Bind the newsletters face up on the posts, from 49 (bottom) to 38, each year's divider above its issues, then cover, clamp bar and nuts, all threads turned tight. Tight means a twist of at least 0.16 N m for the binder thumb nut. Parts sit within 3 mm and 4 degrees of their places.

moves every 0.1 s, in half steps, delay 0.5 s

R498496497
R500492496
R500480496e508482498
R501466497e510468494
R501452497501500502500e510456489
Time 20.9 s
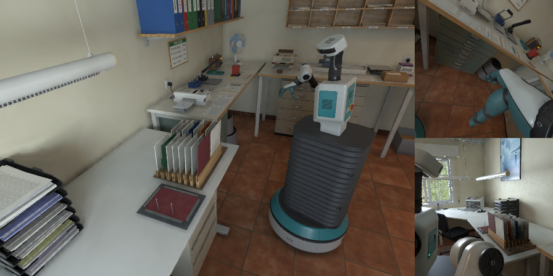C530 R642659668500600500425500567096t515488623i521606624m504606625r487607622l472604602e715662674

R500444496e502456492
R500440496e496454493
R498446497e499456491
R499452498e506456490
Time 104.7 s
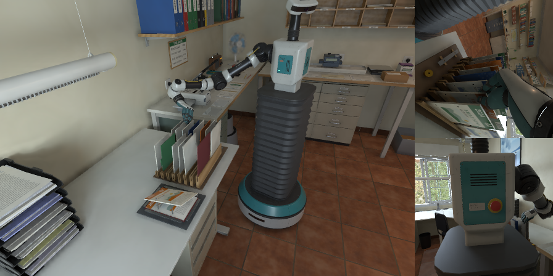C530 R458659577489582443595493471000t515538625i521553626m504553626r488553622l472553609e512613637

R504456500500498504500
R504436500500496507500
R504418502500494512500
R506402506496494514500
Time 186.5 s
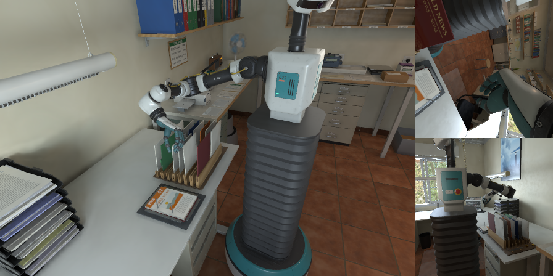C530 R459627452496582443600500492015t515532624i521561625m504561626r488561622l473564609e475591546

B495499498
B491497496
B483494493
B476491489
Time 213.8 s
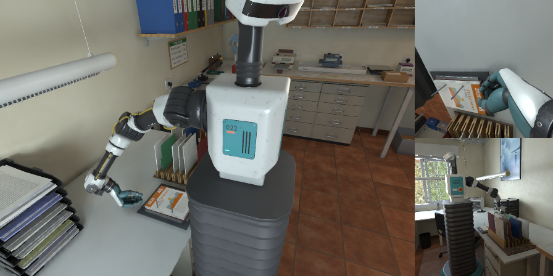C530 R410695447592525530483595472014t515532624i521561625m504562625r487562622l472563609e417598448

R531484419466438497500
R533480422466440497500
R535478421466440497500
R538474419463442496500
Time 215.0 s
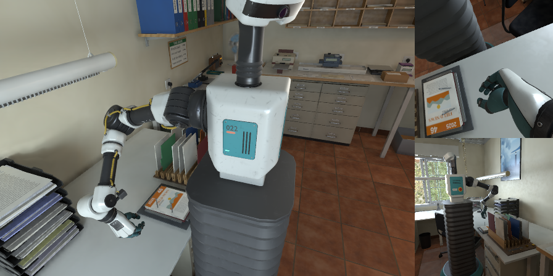C530 R423684404519566572553555436014t515532624i521561625m504562625r487562622l472564609e411591444

R498442390447456489500
R500438393447456492500
R502432397446456495500
R502428401446454495500
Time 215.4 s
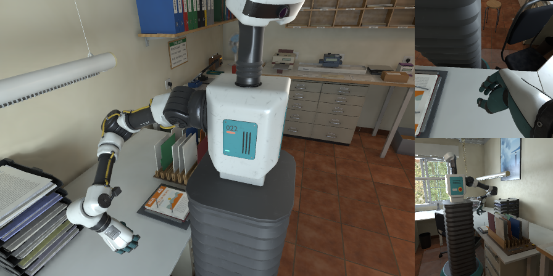C530 R424677381506587550577528442014t515532624i521561625m504562625r487562622l472564609e410594439

R504422405445454498500
R504418409445456498500
R509414416446456499500
R510414422447456501500
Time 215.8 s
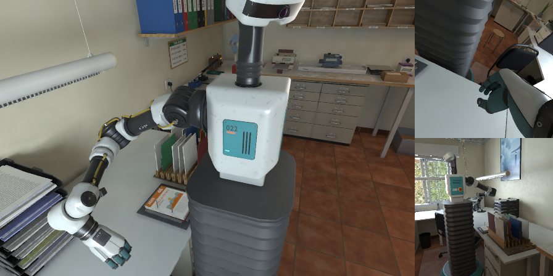C530 R424666359502598517593505463014t515532624i521561625m504562625r487562622l472564609e409599432

R510420434451460503500
R508430447458468504500
R507448461469476502500
R504464472479484501500
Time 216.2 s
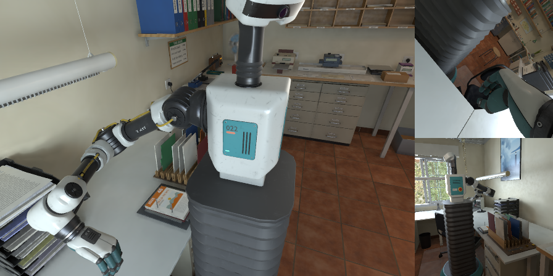C530 R425650339504598481600495493014t515532624i521561625m504562625r487562622l472564609e407601424

R501484486489492502500
R498494492496496500500
hold
hold
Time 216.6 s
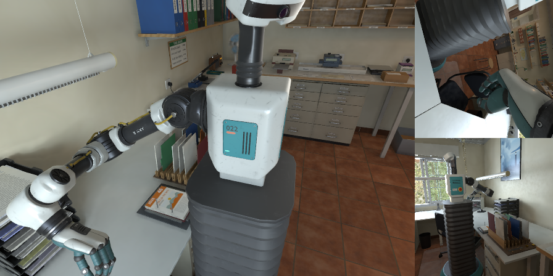C530 R428633325511587452598499522014t515532624i521561625m504562625r487562622l472564609e406602417

hold
hold
hold
hold
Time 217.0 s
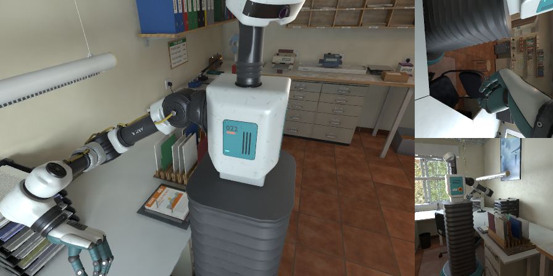C530 R429628322514582445596503529014t515532624i521561625m504562625r487562622l472564609e405602414

hold
B498500499
B493501497
R496500498 B485502493
B476504489
B467505485
B460507482
B452508478
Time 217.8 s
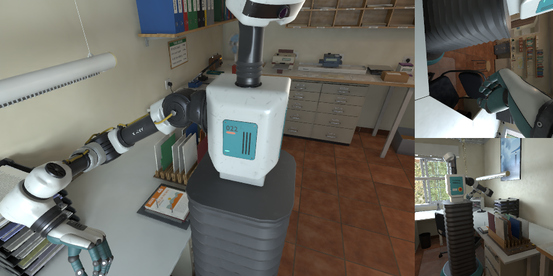C530 R429629322515582445596503529014t515532624i521561625m504562625r487562622l472564609e406602414

B446510475
B441510473
B436511471
B433512470
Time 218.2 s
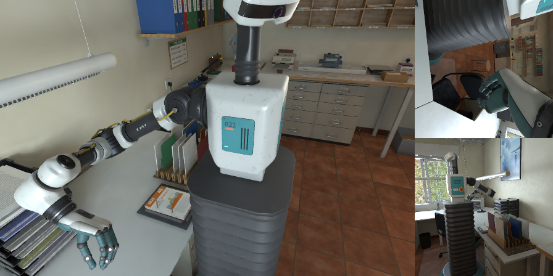C530 R430629333513582444597502526014t515532624i521561625m504562625r487562622l472564609e410601426

B430513468
B429513467
B428513467
B427513467
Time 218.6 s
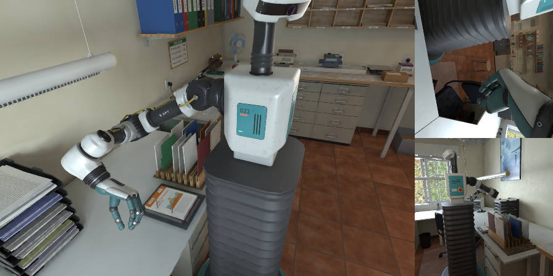C530 R439629361509582443598503519014t515532624i521561625m504562625r487562622l472564609e424601452

B429513468
B430513468
B434512470
B437511471
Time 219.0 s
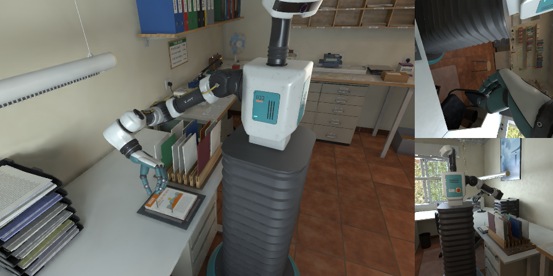C530 R452629395504582443599503510014t515532624i521561625m504562625r487562622l472564609e445602486

B441510473
B447509476
B453508479
B460507482
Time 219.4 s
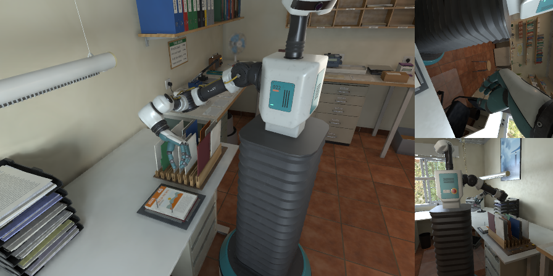C530 R468629427498582442600503500014t515532624i521561625m504562625r487562622l472564609e470602519

B468505485
B476504489
B483503492
B492501496
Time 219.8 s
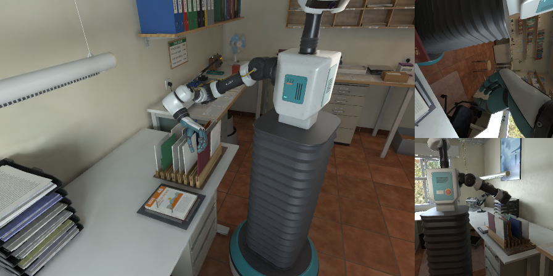C530 R483629452494582443600503493014t515532624i521561625m504562625r487562622l472564609e493602545

B496499498
B496496498
B493491496
B489487493
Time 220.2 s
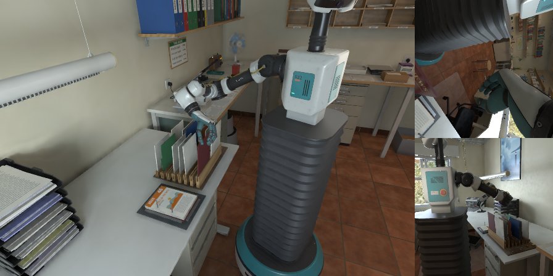C530 R492629465491582443599503489014t515532624i521561625m504562625r487562622l472564609e507602558

B484483490
B480479487
B478476485
B476474484
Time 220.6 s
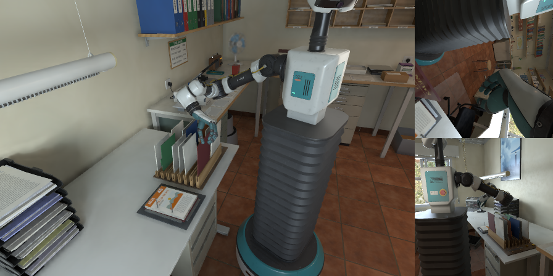C530 R492629467491582443599502488014t515532624i521561625m504562625r487562622l472564609e509602562

R502498496 B473472483
B471469481
B470468480
B469467480
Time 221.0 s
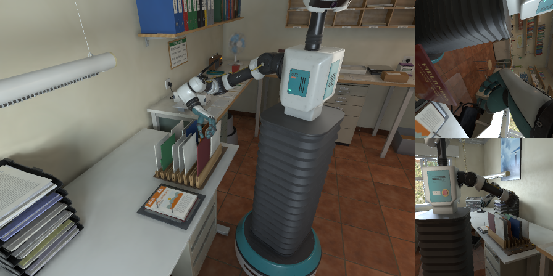C530 R491629482489582444599503485014t515532624i521561625m504562625r487562622l472564609e510601574

B469468480
B469468480
B470468480
B471469482
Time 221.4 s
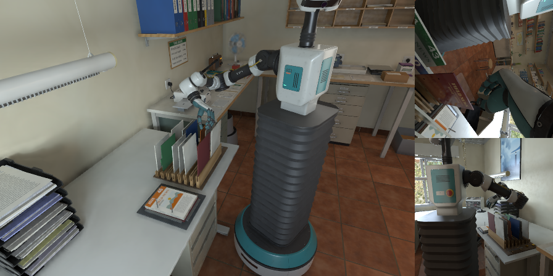C530 R489629504486582444598502480014t515532624i521561625m504562625r487562622l472564609e514602594

B474472483
B476475484
B479478486
B482481489
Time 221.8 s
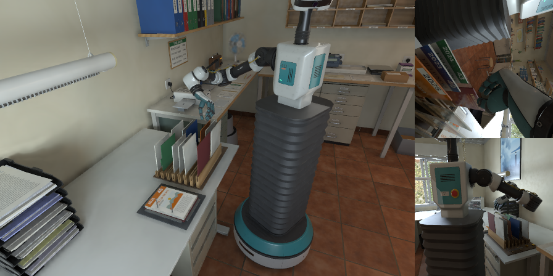C530 R489629530483582445597502474014t515532624i521561625m504562625r487562622l472564609e519602618

B485484491
B489488493
B493493495
hold
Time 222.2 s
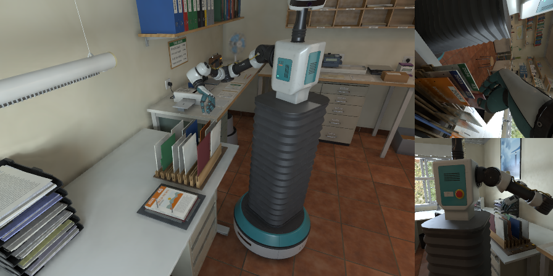C530 R491629552480582446595502469014t515532624i521561625m504562625r487562622l472564609e524602639

hold
hold
hold
hold
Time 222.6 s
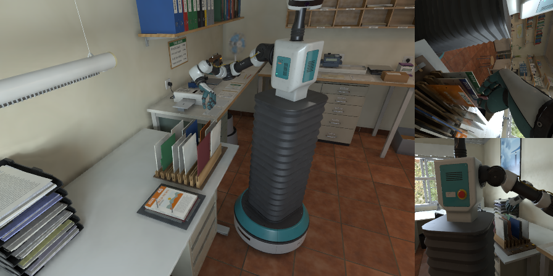C530 R492629563479582446594503467014t515532624i521561625m504562625r487562622l472564609e528602650

hold
hold
hold
hold
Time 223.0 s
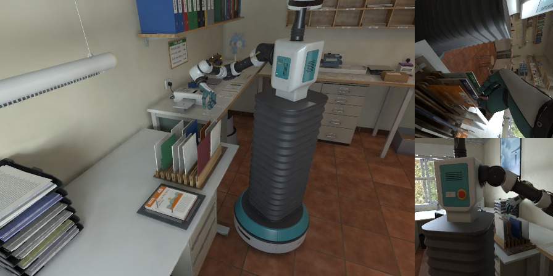C530 R492629563479582447594503467014t515532624i521561625m504562625r487562622l472564609e529602651

R502508496
R504520495499498498500
R507540496499496494500
R509554495498494492500
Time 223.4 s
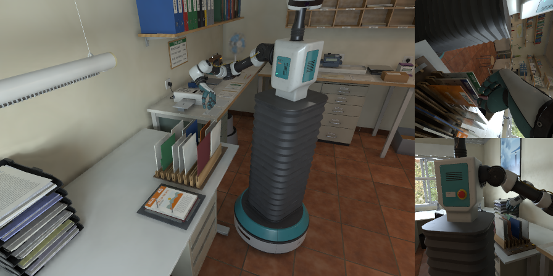C530 R492629563479582447594502467014t515532624i521561625m504562625r487562622l472564609e529602652

R510564494498494492500
R509566495499496494500
R505558497
R502550499501498497500
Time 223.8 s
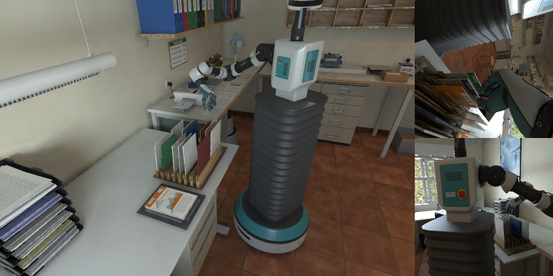C530 R492632563480582446594502467014t515532624i521561625m504562625r487562622l472564609e529603651

R497538499
R496530500
R494520501
R494516501
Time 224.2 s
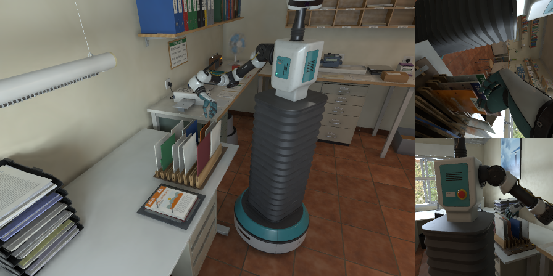C530 R494644562486582444595496470014t515532624i521561625m504562625r487562622l472564609e533613645

R496510500
R497506499m500502501
hold
Rm500502501
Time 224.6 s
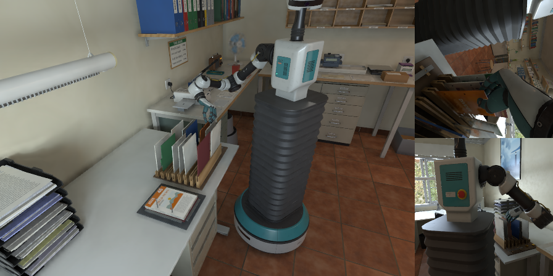C530 R493652562487582444596495471013t515532624i521561625m504560625r487562622l472564609e536619641

hold
hold
Rt500505500i500495500m500495500r500494500l500494500
hold
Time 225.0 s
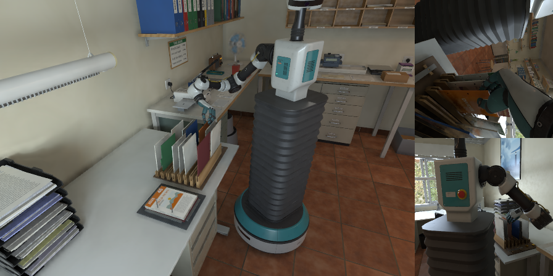C530 R492654563487582444596495471013t515532624i521561625m504560625r487562622l472564609e536620640

Rt500505500i500494500m500494500r500494500l501494500
Rt500505500i500494500m500494500r500494500l501494500
R502498499t500504500i500494500m500494500r500495500l500495500
Rt500502500i500496500m500498500r500495499l500495500
Rt502514495i499493497m500497498r501495499l500496500
Rt504527487i498487493m501495496r501496498
Rt505536480i498482490m501491494r501495498
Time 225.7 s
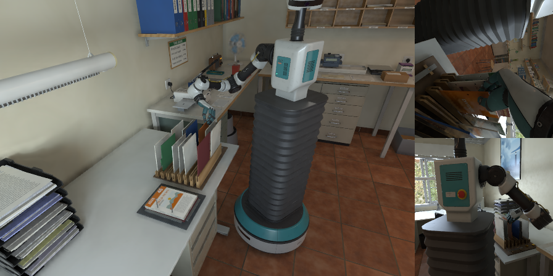C530 R492654563487582444596495471004t515537624i521556626m504556626r487556622l472558609e537620640

Rt505534481r501494497
R502494499i499480490m500490495l500498500
R503488498
R503474498501500502500t504533482m501490495
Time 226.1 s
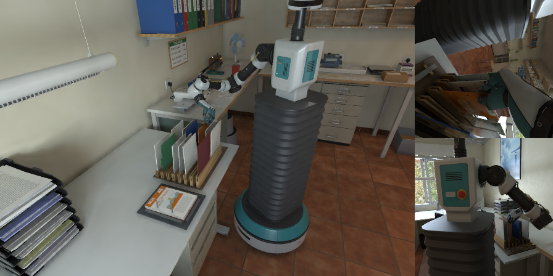C530 R492654563487582444596496471000t515538625i521552626m504552626r487552622l472552610e537620640

R501458497500498504500
R499436498501496506500
R497418499501494506500
R497400499501492509500
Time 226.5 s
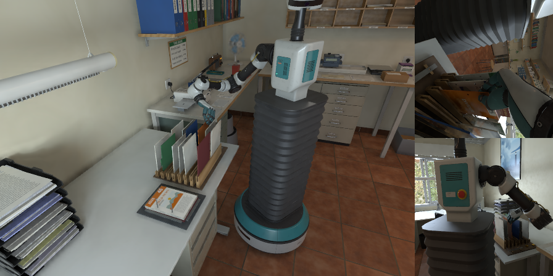C530 R492654563487582444596496471000t515541624i521553625m503552625r487552622l472550610e537620640

R499388498501492509500
R502380496501494506500
R504372495
R506368494501498502500
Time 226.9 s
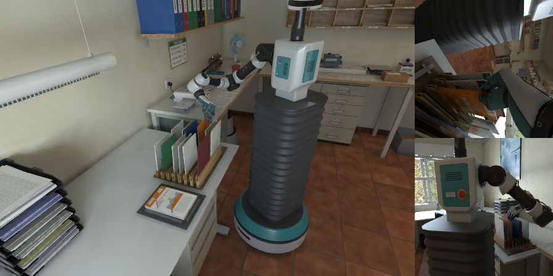C530 R491646563486582445596499473000t515541624i521553625m504552625r487551622l472549610e534617642

R507368496
R507374496501502502500
R506386499501504502500
R503406501505510504500
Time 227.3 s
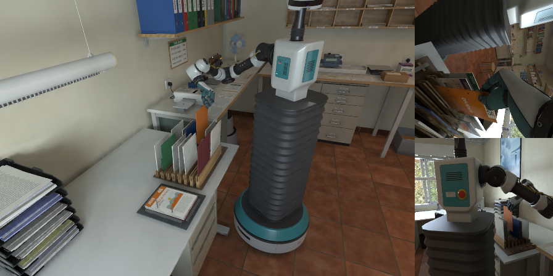C530 R491624563484582445597504478000t516541624i521553626m504552625r487550621l472549610e527606646

R498428504509520507500
R493446504512534509500
R489462509513544511500
R486470511513552513500
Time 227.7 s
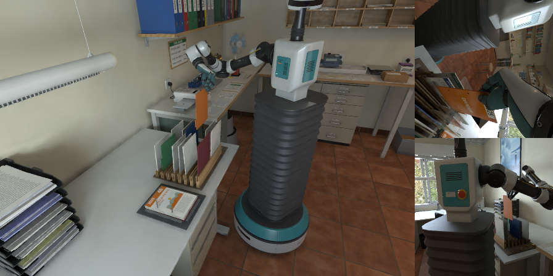C530 R492599563483582446597505477000t516541624i521553626m504552625r487550621l472549610e519595645

R485474514512556516500
R485474514510552517500
R486476511507546517500t502532483i498479490m501492496r501497499
R488478507505538513500
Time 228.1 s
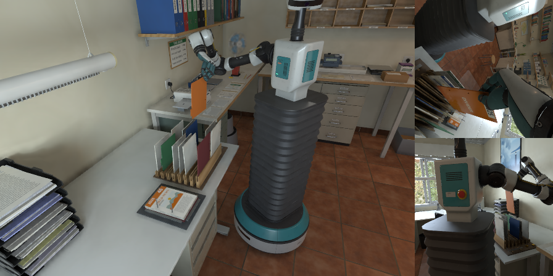C530 R490586564471585455592512462000t516541624i521553626m504552625r487550621l472549610e514589643

R491484505503528510500
R497488502501516506500
hold
hold
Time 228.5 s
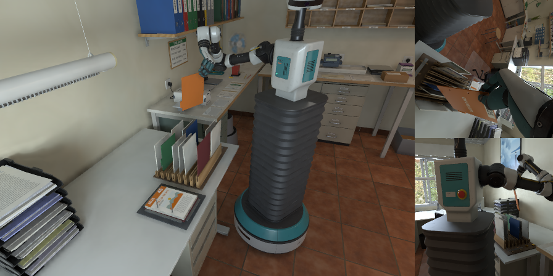C530 R486581568450583476571524434000t516541624i521553626m504552625r487549621l472549610e516583648

Rm499491495r501495498
hold
hold
hold
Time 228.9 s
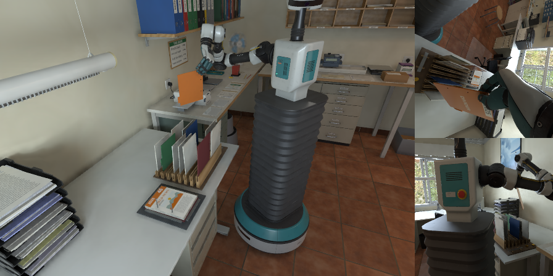C530 R484579570442581487557529423000t516541624i522554626m505552625r488550622l472549610e516582649

R501496495
R505494492
R505492492
hold
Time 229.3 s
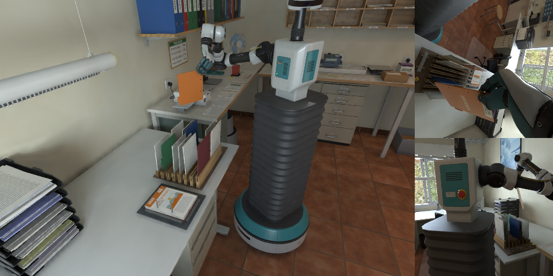C530 R484579570442580487557529423000t516541624i522554626m503552625r488550622l472549610e516582649

hold
Rt500532483i497478489
hold
Rl499506500
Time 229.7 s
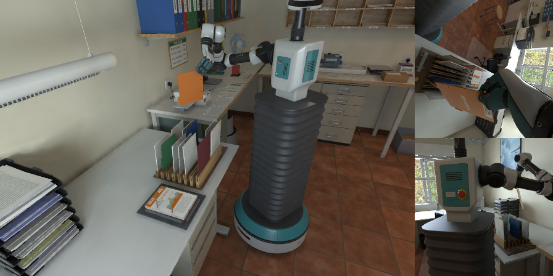C530 R485579570442580487557529423000t516541624i522554626m503552625r488549622l472549610e516583648

R502496496
Rl499506500
Rl502502499
Rl503500498
Rl502498498
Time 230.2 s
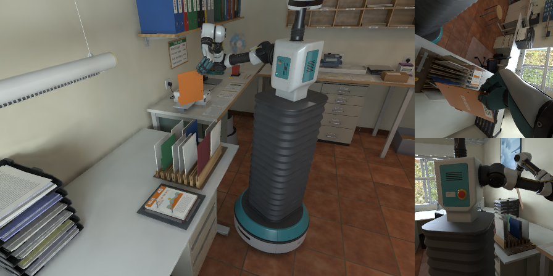C530 R485578570442581487557529423000t516541624i522554626m503552625r488549622l472549610e515583647

hold
hold
hold
hold
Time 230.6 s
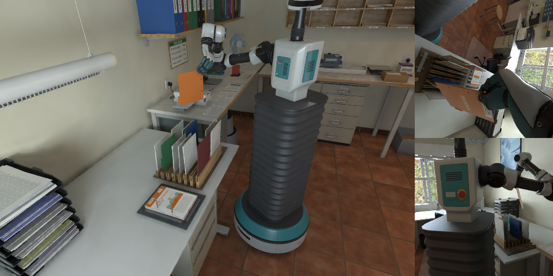C530 R485578570442581487557529423000t516541624i522554626m503552625r488549622l473555609e515583648

B502501501
B507507506
B516515512
B525523519
B532531525
B539538530
B543542533
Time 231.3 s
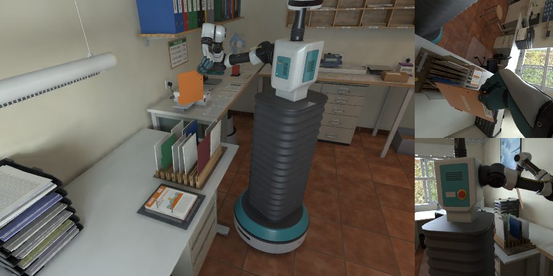C530 R485578569442580487558529424000t516541624i522554626m503552625r488549622l474553607e515583647

B546545536
B547545537
B545544536
B543542534
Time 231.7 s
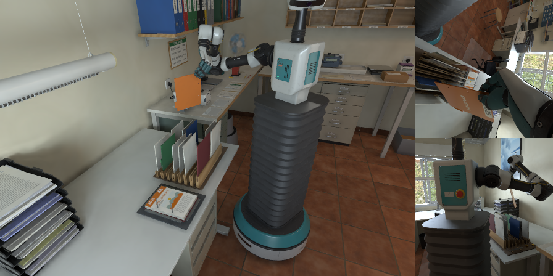C530 R482579547443580483562529427000t516541624i522554626m503552625r488549622l474553607e508585628

B538537530
B532530525
B525523519
B517516513
